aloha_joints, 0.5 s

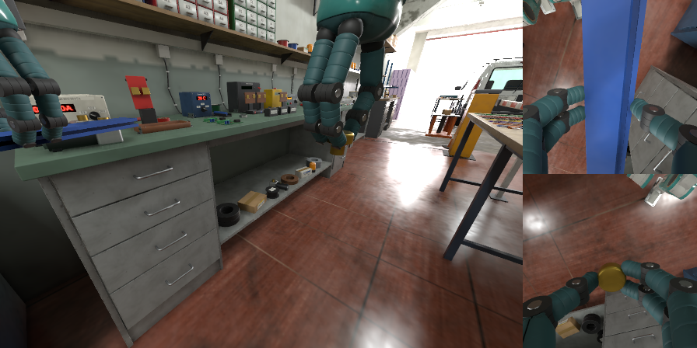R joints 93 50 -60 109 -85 99 134, 418 -92 1014, 1 0 -100, -57 82 -1, 20, tips 0 -19 145, 12 19 146, -12 18 146. L joints 78 78 -51 114 -81 97 128, 417 276 1016, 0 -2 -100, 29 96 -2, 42, tips 0 29 145, 12 -30 146, -12 -30 146. Torso joints 471. Base. Head 0 24. Camera 200 0 1056, 91 0 -41, 0 -100 0
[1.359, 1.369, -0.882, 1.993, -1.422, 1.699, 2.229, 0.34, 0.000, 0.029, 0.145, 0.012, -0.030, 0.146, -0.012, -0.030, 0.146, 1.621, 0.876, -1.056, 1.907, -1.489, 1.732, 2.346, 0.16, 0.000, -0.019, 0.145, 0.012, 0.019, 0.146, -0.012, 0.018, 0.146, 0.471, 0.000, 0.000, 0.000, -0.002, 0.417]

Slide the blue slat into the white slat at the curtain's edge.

[1.361, 1.368, -0.881, 1.996, -1.422, 1.700, 2.234, 0.22, 0.000, 0.004, 0.137, 0.012, -0.009, 0.140, -0.012, -0.007, 0.139, 1.619, 0.880, -1.054, 1.910, -1.487, 1.732, 2.346, 0.04, 0.000, -0.009, 0.142, 0.012, 0.012, 0.144, -0.012, 0.010, 0.144, 0.471, 0.150, 0.001, -0.159, -0.005, 0.417]
